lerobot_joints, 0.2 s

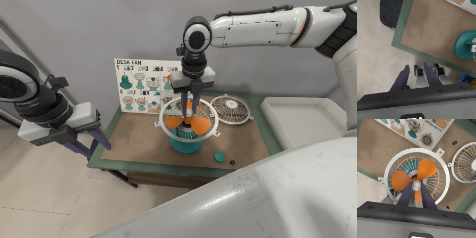R joints 108 44 -104 109 102 -85 69, 427 -183 228, 0 0 -100, -9 -100 0, 30. L joints 111 42 -107 118 102 -81 -103, 387 156 221, 0 0 -100, 7 -100 0, 49. Torso joints 377. Base. Head -21 51. Camera 141 -28 580, 58 -22 -78, -36 -93 0
{"right_j1.pos": 107.7, "right_j2.pos": 43.9, "right_j3.pos": -103.5, "right_j4.pos": 109.3, "right_j5.pos": 101.9, "right_j6.pos": -84.9, "right_j7.pos": 68.6, "right_grip.pos": 23, "left_j1.pos": 110.7, "left_j2.pos": 41.8, "left_j3.pos": -106.5, "left_j4.pos": 117.8, "left_j5.pos": 102.4, "left_j6.pos": -80.9, "left_j7.pos": -103.1, "left_grip.pos": 38, "t1.pos": 377.5, "forward.pos": 0.0, "left.pos": 0.0, "turn_left.pos": 0.0, "pan.pos": -21.0, "tilt.pos": 51.3}

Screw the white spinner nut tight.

{"right_j1.pos": 108.9, "right_j2.pos": 43.6, "right_j3.pos": -104.9, "right_j4.pos": 109.5, "right_j5.pos": 102.0, "right_j6.pos": -83.9, "right_j7.pos": 98.3, "right_grip.pos": 0, "left_j1.pos": 110.7, "left_j2.pos": 41.9, "left_j3.pos": -106.6, "left_j4.pos": 117.8, "left_j5.pos": 102.4, "left_j6.pos": -80.8, "left_j7.pos": -103.2, "left_grip.pos": 38, "t1.pos": 377.4, "forward.pos": 0.1, "left.pos": -0.1, "turn_left.pos": 0.0, "pan.pos": -21.0, "tilt.pos": 51.3}
